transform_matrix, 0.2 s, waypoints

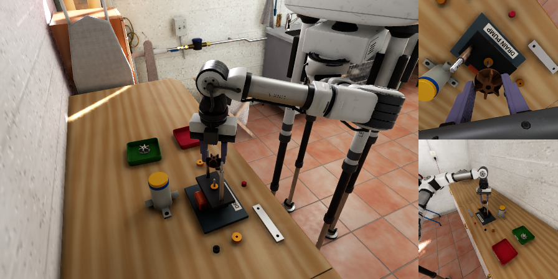R 738 -56 1114, 0 0 -100, -55 83 0, 40. Base. Camera 1114 306 1561, -57 -57 -60, -70 72 -2
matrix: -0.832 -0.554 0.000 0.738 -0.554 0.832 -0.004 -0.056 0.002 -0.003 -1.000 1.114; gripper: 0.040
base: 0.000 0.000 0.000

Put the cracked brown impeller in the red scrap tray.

matrix: -0.832 -0.554 -0.002 0.734 -0.554 0.832 -0.002 -0.063 0.003 -0.001 -1.000 1.165; gripper: 0.030
